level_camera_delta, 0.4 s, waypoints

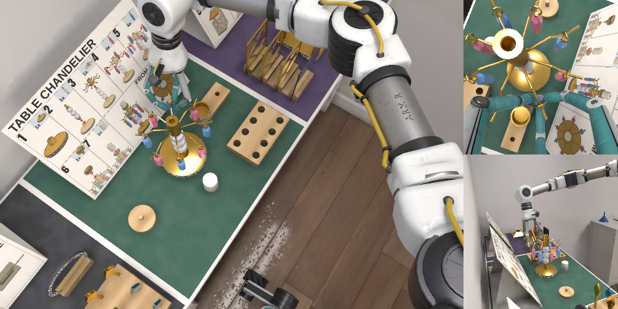R -150 920 456, -8 97 -23, -72 10 68, 13, tips 0 -13 199, 11 6 199, -11 6 199. Base. Camera 1078, -1 94 34, 100 1 0

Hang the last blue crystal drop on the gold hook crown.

R501504499500500500487t500507498i490495496m509494496 B500500500
